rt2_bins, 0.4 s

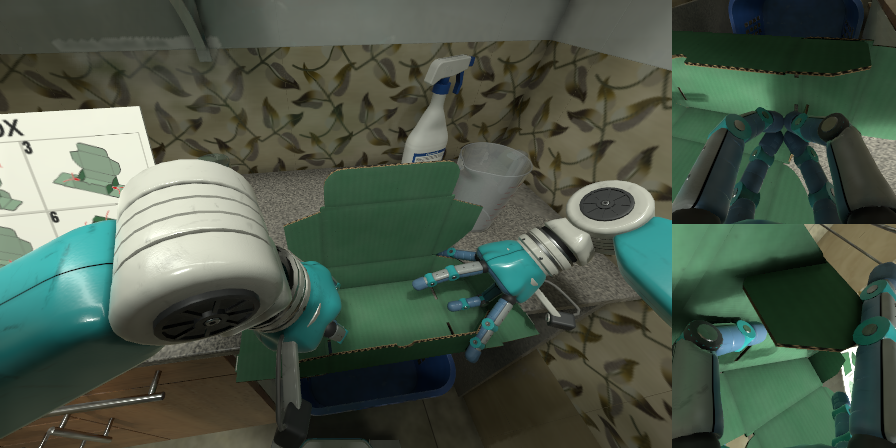R 346 -167 30, -10 70 -70, -4 70 71, 86, tips 0 -27 122, 80 0 121, 0 73 123, -87 0 115. L 293 18 84, 27 -23 -94, -74 57 -35, 6, tips 0 9 123, 9 0 123, 0 -10 124, -9 0 123. Base. Head 0 45. Camera 155 0 383, 71 0 -71, 0 -100 0

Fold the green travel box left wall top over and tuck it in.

0 128 128 128 128 128 128 12 128 128 128 128 128 128 128 128 128 128 128 128 79 155 118 81 150 117 244 128 128 128 128 128 128 128 128 128 128 128 128 128 128 128 128 128
